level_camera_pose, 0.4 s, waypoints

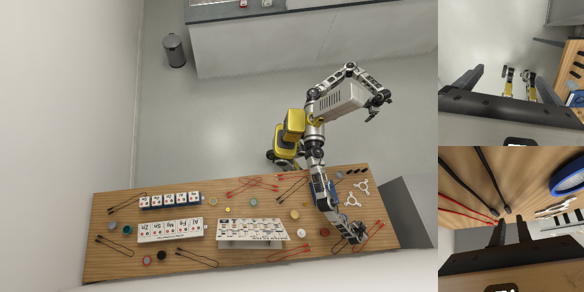R 848 1647 169, 62 64 45, -59 0 81, 23. L 956 1437 887, 0 100 0, -16 0 -99, 110. Base. Camera 2467, -5 91 42, 100 5 0
R712912292562564545441500581023 L739859472500600500484500401110 B500500500

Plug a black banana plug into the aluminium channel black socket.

R714917293562564545442500581023
